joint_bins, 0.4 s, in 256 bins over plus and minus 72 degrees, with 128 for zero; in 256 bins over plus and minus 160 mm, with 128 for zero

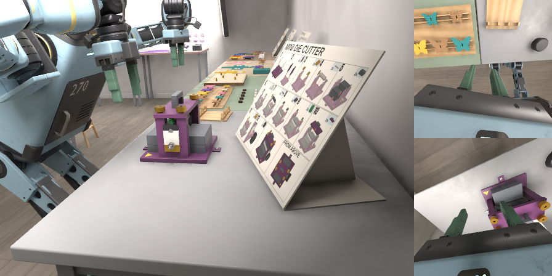R joints 147 66 -93 137 104 -95 80, 371 -268 171, 13 -2 -99, 15 99 0, 74. L joints 131 56 -72 132 111 -105 -118, 365 227 188, 0 0 -100, -30 -95 0, 34. Torso joints 333. Base. Camera 693 -967 311, -18 93 -33, 98 17 -4

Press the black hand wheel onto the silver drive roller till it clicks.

128 114 131 133 125 133 144 171 128 128 128 128 128 128 128 78 128 128 128 128
